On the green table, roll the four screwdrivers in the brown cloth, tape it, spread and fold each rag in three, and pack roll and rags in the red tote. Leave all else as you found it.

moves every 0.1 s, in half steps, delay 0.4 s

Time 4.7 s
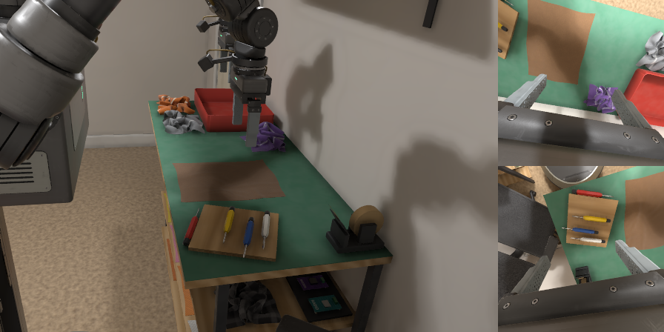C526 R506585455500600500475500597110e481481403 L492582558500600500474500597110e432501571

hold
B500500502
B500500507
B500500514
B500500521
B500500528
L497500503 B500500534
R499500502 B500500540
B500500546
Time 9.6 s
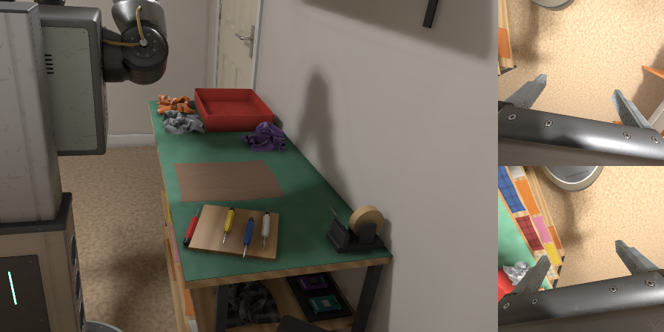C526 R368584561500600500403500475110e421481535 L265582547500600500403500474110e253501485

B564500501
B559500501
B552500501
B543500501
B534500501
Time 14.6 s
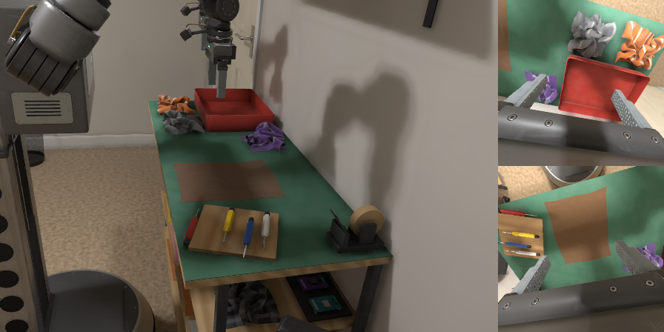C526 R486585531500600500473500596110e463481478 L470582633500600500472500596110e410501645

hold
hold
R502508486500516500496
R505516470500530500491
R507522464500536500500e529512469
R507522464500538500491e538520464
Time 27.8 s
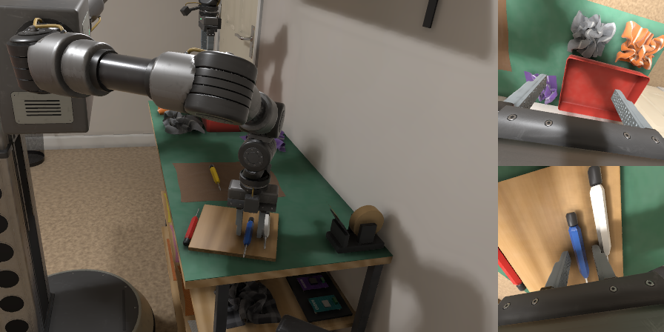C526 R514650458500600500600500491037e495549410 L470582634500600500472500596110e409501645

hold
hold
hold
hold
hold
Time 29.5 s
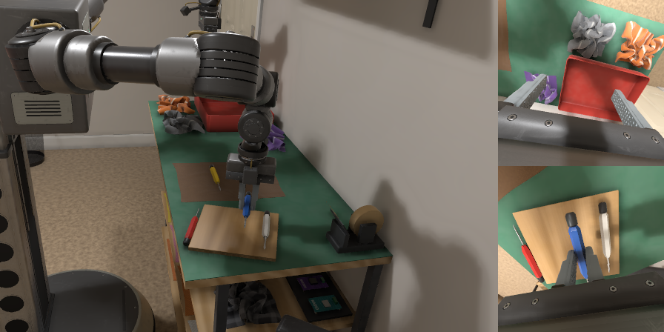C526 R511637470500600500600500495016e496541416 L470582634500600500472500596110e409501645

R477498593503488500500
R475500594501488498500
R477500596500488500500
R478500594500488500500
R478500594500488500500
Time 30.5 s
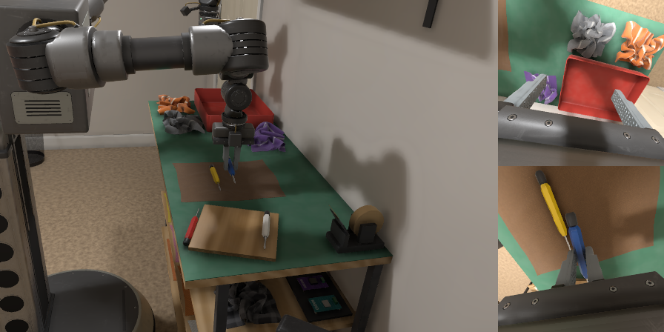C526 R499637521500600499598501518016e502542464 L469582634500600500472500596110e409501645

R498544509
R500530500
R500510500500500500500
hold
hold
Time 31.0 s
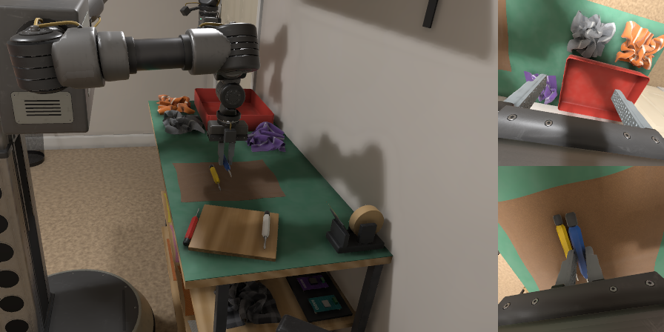C526 R495642535500600500597500525016e498546480 L469582634500600500472500596110e409501645

R501506498
R501514498
R501520498
R500520500
R500518500
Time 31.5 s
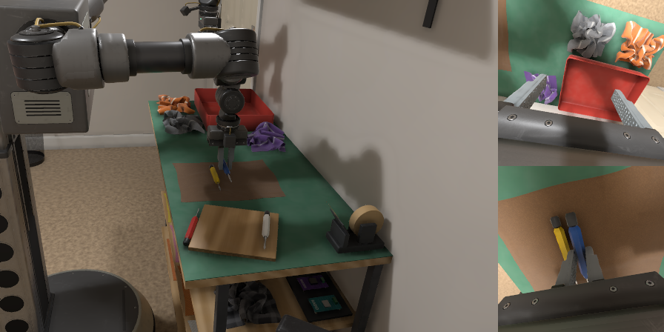C526 R495646536500600500597500525016e498549481 L469582634500600500472500596110e409501645

R500516500
R500510500
R500504500500500500510
R500500500500500500506
hold
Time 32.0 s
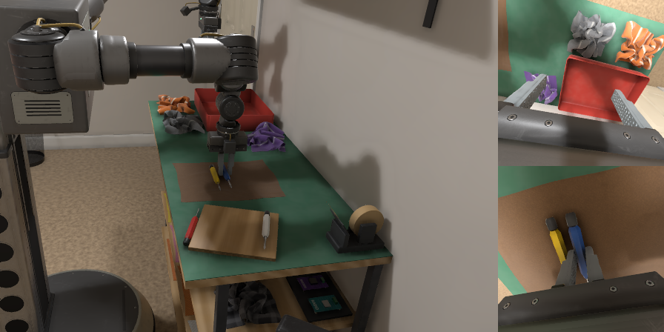C526 R495651535500600500597500525016e498553482 L469582634500600500472500596110e409501645

hold
hold
hold
hold
hold
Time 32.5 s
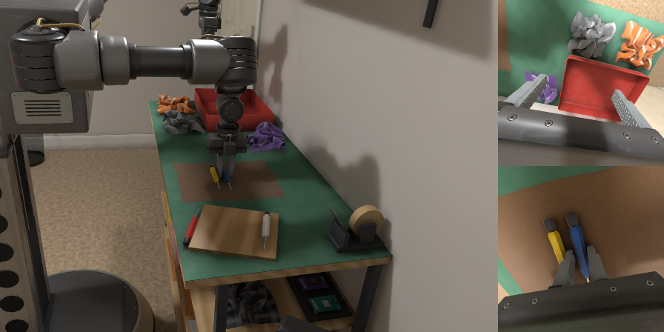C526 R496652536500600500597500525022e498554482 L469582634500600500472500596110e409501645

R498482499
R498464499
R502454494
R506454487500500500504
R513456469e507458467
R520460449500502500500
R529472428500508500500
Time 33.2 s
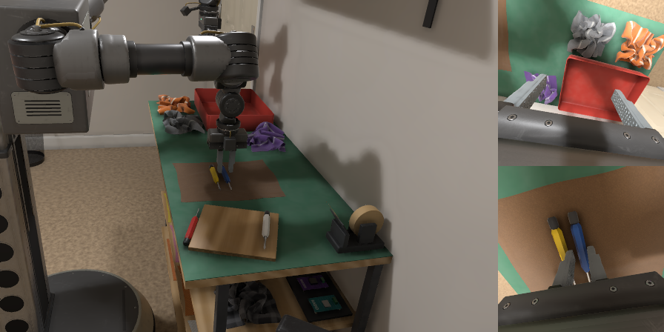C526 R495647535500600500597500525022e498551481 L470582634500600500472500596110e409501645

R534484416499512502504
R536496410499512502500
R538500409500514500500
R539500410500514500500
R538500409500514500503
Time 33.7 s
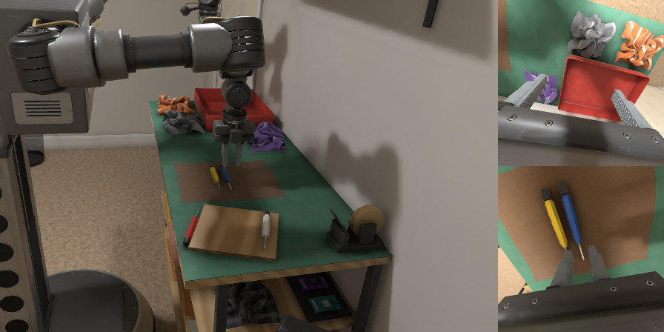C526 R501637523500600500598500521030e500542470 L469582634500600500472500596110e409501645

R538500409500514500500
R536500410500514500500
R539500410498514499500
R539500410498514499504e487494432
R538500412499514502500e485492435
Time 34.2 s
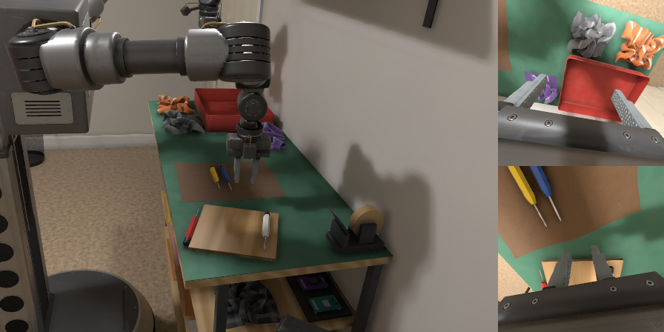C526 R511637499500600501600500509033e502541447 L469582634500600500472500596110e409501645

R534504416499514502500
R526512435500510500500
R518522457
R510534479498502499500
R502540494
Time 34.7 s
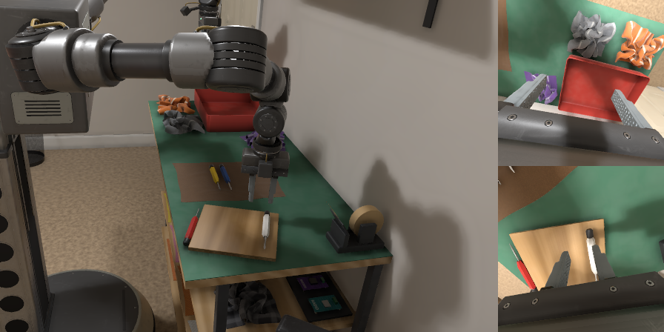C526 R521637475499600500600501496037e500540427 L469582634500600500472500596110e409501645

R500542503
R499540502
R500526500
hold
R500500500
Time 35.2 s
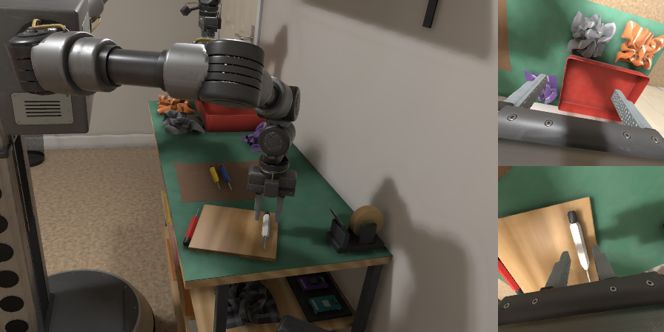C526 R524644467500600500600500492037e498545421 L469582634500600500472500596110e409501645

R498498499500500500463
hold
hold
R500500500
hold
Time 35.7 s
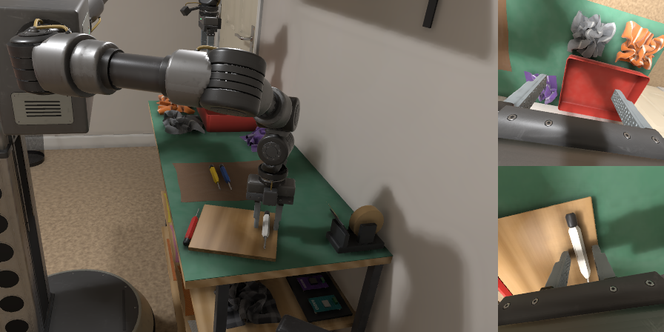C526 R524650467500600500600500492037e499549422 L469582634500600500472500596110e409501645

hold
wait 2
R500472500
R500444503
R497436510
R488446524500498500500
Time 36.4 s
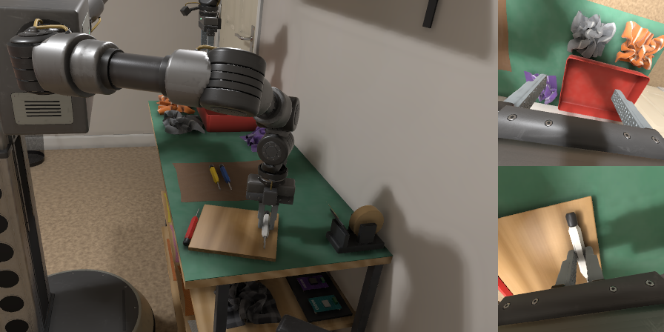C526 R524649467500600499600500492016e499549422 L469582634500600500472500596110e409501645

R476466547500494500500
R467484569500490500500
R460494584500486500500e515490563
R457498592502486501500e515492573
R452500593502486501500
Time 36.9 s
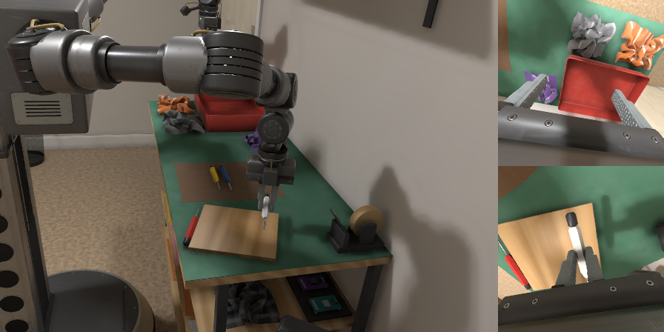C526 R523637471500600500600500493016e498542421 L469582634500600500472500596110e409501645

R454500592500488500500
R455500593500488500500
R457500592500486500500
R457500592500486500500
R455498593502488501500
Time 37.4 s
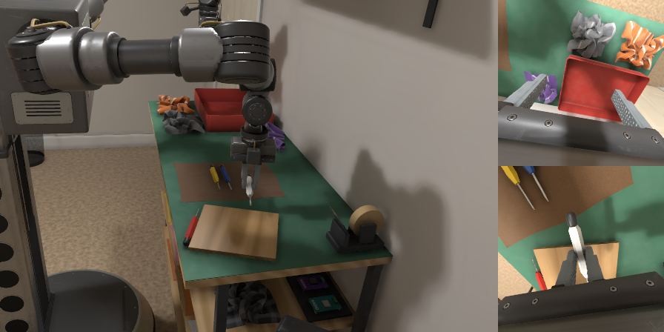C526 R512636494500600500600500505016e502540438 L469582634500600500472500596110e409501645

R454498592502488501500
R455500590500486500500
R463510578500488500500
R471520562500492500500
R482534537
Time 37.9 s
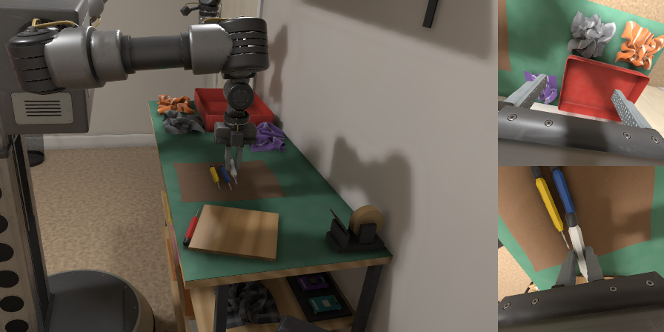C526 R500636518500600500599500517016e502541461 L469582634500600500472500596110e409501645

R493542515501498498500
R499532502
hold
hold
hold
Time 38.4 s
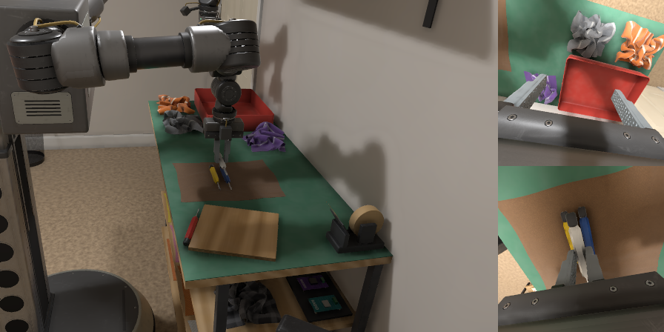C526 R492640534500600499597501524016e498545480 L469582634500600500472500596110e409501645

R500508500
R500516500
R500520500
R500518500
R498512499
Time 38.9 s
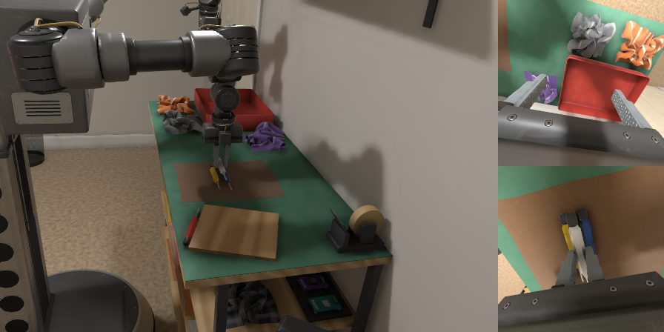C526 R492644535500600500597500525016e498548480 L469582634500600500472500596110e409501645

R498504499500500500510
R500500500
hold
hold
hold
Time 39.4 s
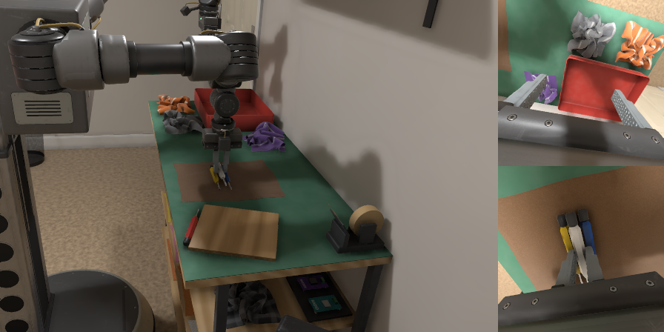C526 R492648535500600500597500525016e498551481 L469582634500600500472500596110e409501645

hold
hold
hold
R500476497500500500507e500476497
R498450496500500500518
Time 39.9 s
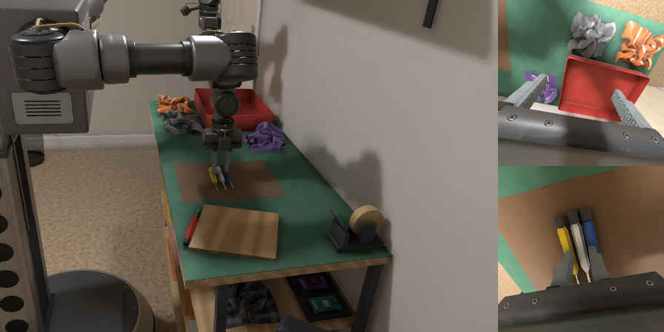C526 R492648535500600500597500525026e498551481 L469582634500600500472500596110e409501645

R492436485
R484438476
R488458480
hold
R500500500
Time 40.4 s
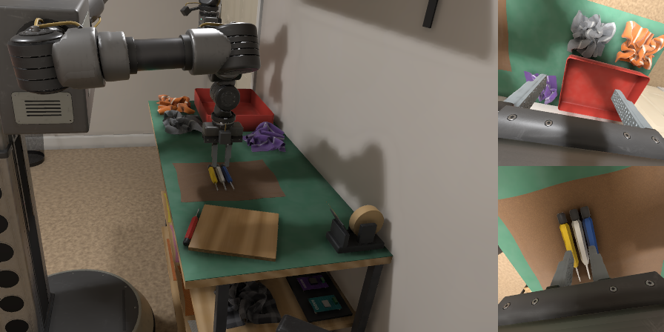C526 R491641534500600500597500525033e498546480 L470582634500600500472500596110e409501645

hold
hold
hold
R494502458500506500500
R486504417500512500500
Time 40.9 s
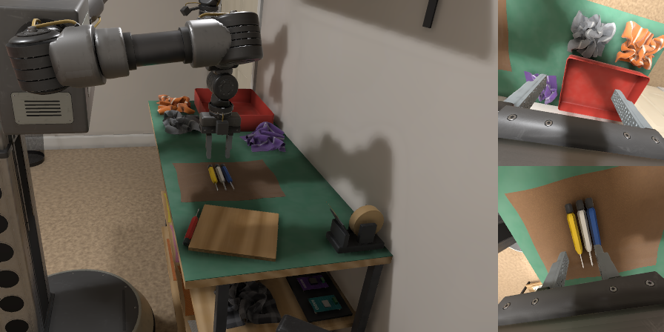C526 R490635531500600500597500525044e499540476 L470582634500600500472500596110e409501645

R483506396502514501500
R483506396502514501497
R484506398500514500500
R483504402497514500500e503496416
R482504401499514502500e498496409
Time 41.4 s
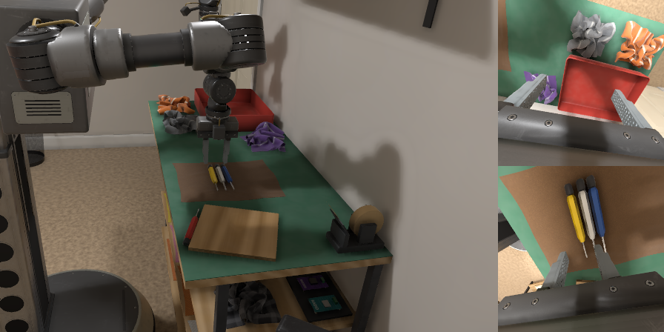C526 R488635520500600500598500520044e500540469 L469582634500600500472500596110e409501645

R483506399499514502500e493502405
R483506399500514500500e488504406
R483506399500514500500
R483504399500514500500
R485508403497514500500
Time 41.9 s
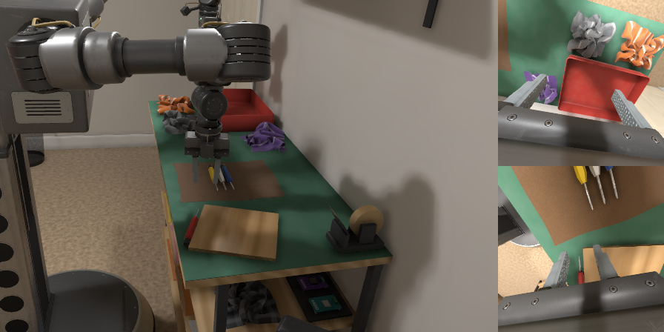C526 R484636496500600500600500508041e502541444 L469582634500600500472500596110e409501645

R488514427497512500500
R490524453
R497532479500502500500
R500538494
R500538500
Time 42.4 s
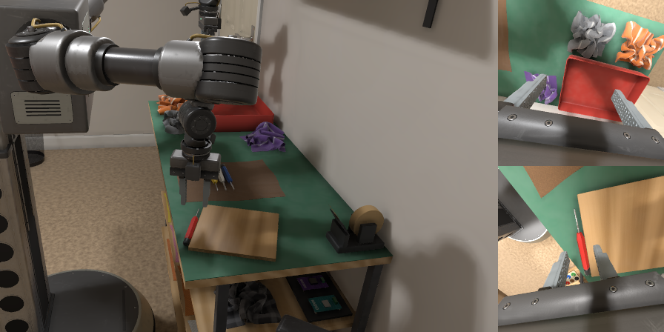C526 R479638467500600500600500494041e497543417 L469582634500600500472500596110e409501645

R498536499500500500494
R497526500
R494514500500500500489
R492504501
R490500502500500500495
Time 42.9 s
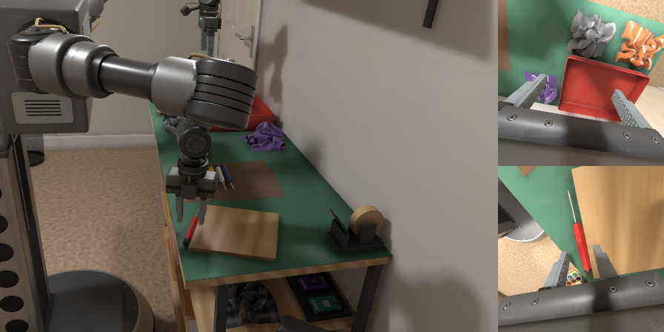C526 R479647463500600500600500492041e495551411 L469582634500600500472500596110e409501645

R490500502
R492500501
R493500499
Re502494504
hold
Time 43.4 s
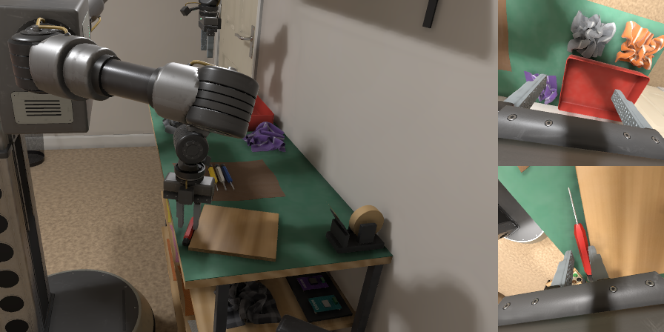C526 R477650463500600500600500492025e495554412 L469582634500600500472500596110e409501645

hold
R500502500
R497504500
R497506500
R497508500
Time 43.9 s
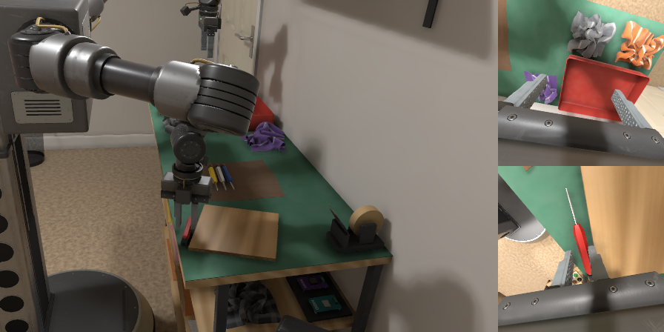C526 R476650463500600500600500492025e496554413 L469582634500600500472500596110e409501645

R497510500
R496512499
hold
R496512499500500503474
hold
hold
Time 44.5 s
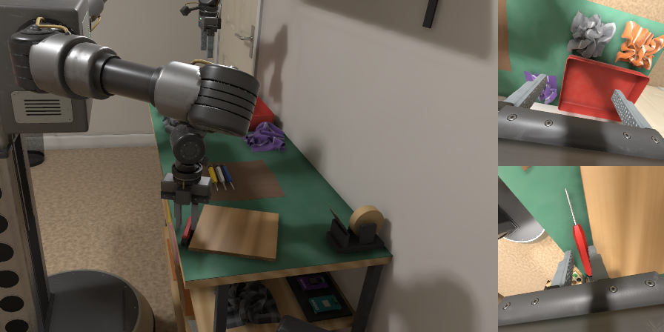C526 R476651463501600500600499492026e496554413 L469582634500600500472500596110e409501645

hold
hold
hold
R496490499
R496466499
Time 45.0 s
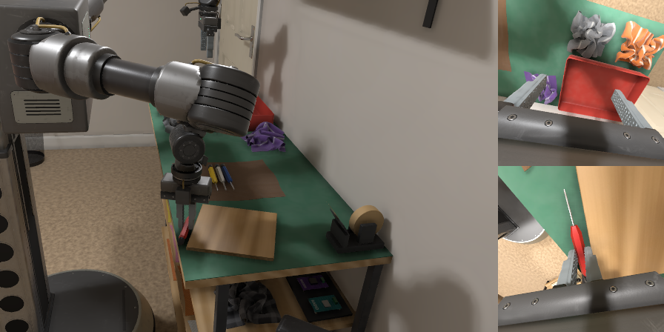C526 R476651463501600500600499492014e496554413 L469582634500600500472500596110e409501645

R497450500
R500450503
R500466503
hold
hold
R500506500500500500512
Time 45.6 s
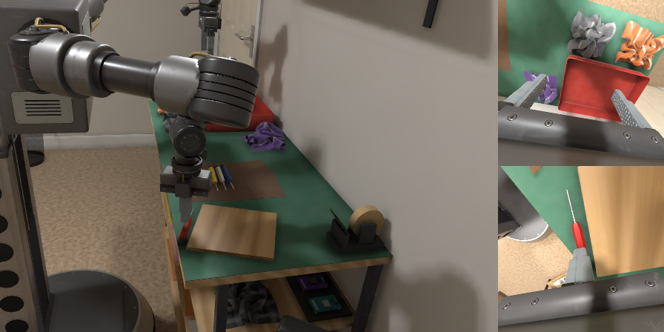C526 R475645463500600500600500492000e496549413 L470582634500600500472500596110e409501645

R499510502500502500523
R497512503
R497514503500502500522
R499514502
R500514503
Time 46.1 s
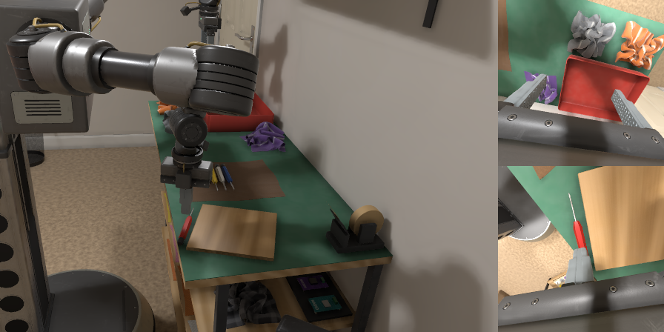C526 R475641464500600500600500492000e496546413 L470582634500600500472500596110e409501645

R499520502
R500524500
R498526499
R498524499500500500496
R497514500
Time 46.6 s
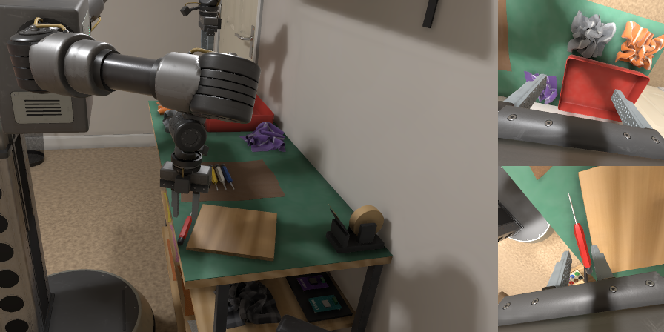C526 R475644464500600500600500490034e496549414 L469582634500600500472500596110e409501645

R494504500501500498492
R493500502
R493500502500500500500
hold
R498500499
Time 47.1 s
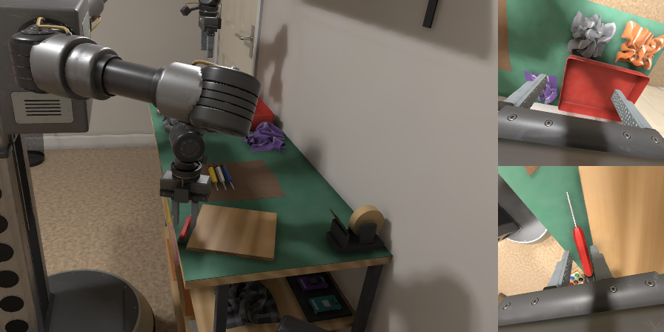C526 R475650464500600500600500490030e497555415 L470582634500600500472500596110e409501645

R498500499
hold
hold
R500502500
R500506500
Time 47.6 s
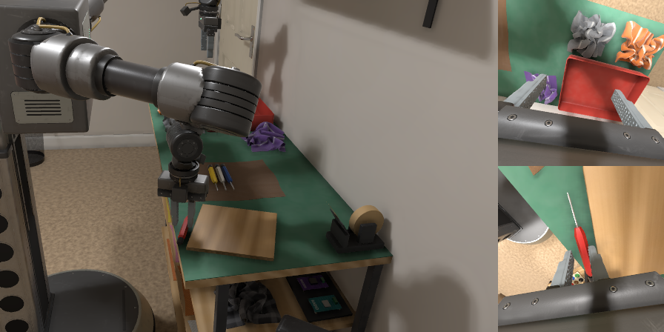C526 R474650465500600500600500490026e497555415 L470582634500600500472500596110e409501645

R500508500
R500508500
R497508500
R497508500
R497508500
hold
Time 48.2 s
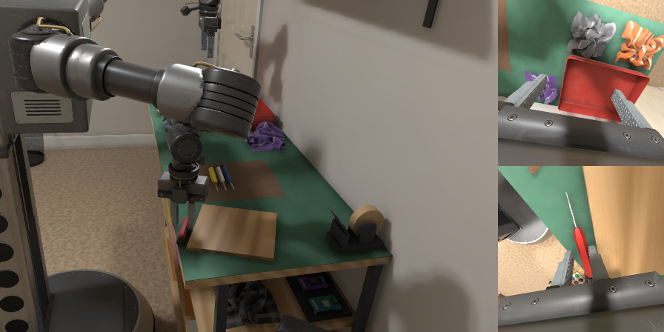C526 R474651465500600500600500490026e497555415 L469582634500600500472500596110e409501645

hold
hold
R500498500500500500474
hold
R500500500
hold
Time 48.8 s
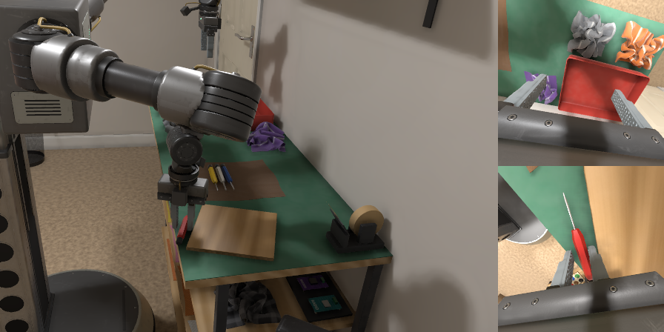C526 R474652464500600500600500490026e497557415 L469582634500600500472500596110e409501645

hold
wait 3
R500478500
R502454501
R503444500
R503444503e498446499
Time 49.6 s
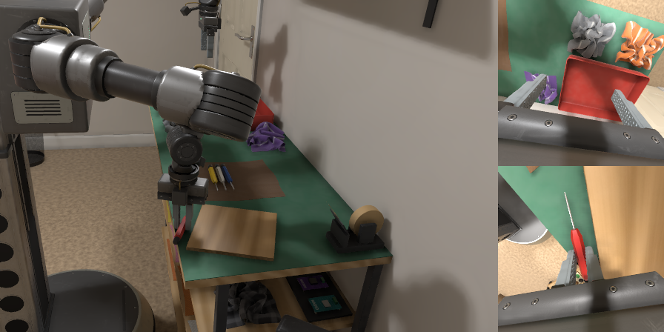C526 R474652465500600500600500490016e497557415 L469582634500600500472500596110e409501645

R507454516500498500500e503452518
R513466534500496500500
R519478558500492500500
R525488573500488500500
R527494580500488500500
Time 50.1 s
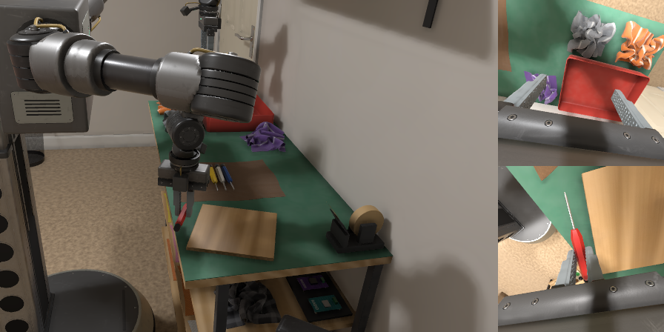C526 R474643465500600500600500490016e496547415 L469582634500600500472500596110e409501645

R527496580500488500500
R527494580500488500500
R527494580502488501500e507490572
R527494583503488500500
R525496582501488498500
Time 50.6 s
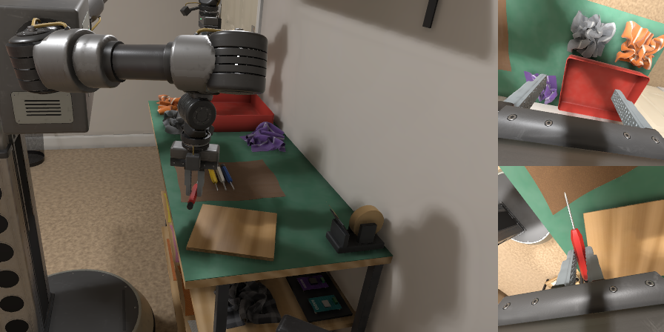C526 R479636480500600500600500498016e500542430 L469582634500600500472500596110e409501645

R527496580500488500500
R527494580500488500500
R527494580501488498500
R527496580501486498500
R525498579501486498500
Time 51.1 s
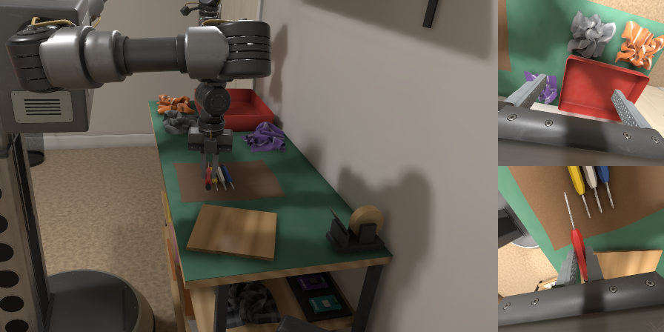C526 R486635502500600500600500510016e502540449 L469582634500600500472500596110e409500645

R523502569501488498500
R517512551
R511524530500496500500
R505536512
R502538504
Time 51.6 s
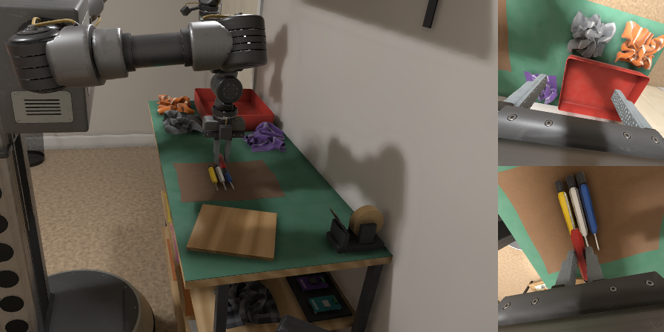C526 R493634523500600500598500521016e501540468 L469582634500600500472500596110e409500645

R500526500
R498508499
hold
R498500499
R500502500
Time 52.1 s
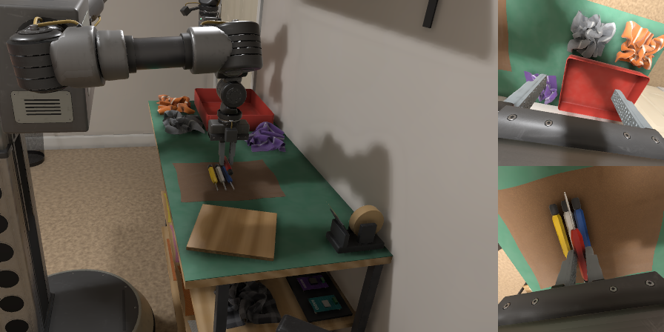C526 R496641531500600500597500525016e499545476 L469582634500600500472500596110e409500645

R500508500
R500514500
R499516502
R500516503
R500516503
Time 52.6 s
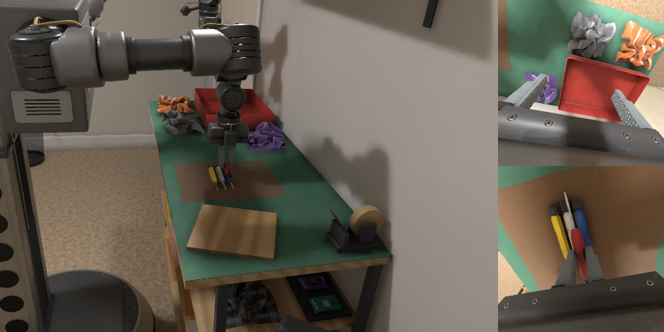C526 R496642531500600500597500525016e499546476 L469582634500600500472500596110e409500645

R499516502
hold
R500504500
hold
hold
